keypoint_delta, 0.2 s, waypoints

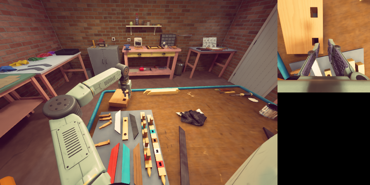R -95 463 610, 4 98 22, 99 -1 -16, 25. Base. Head -29 36. Camera 577, 0 58 81, 100 0 0

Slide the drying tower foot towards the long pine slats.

R491514509502500497494500499 B500500500 E500500
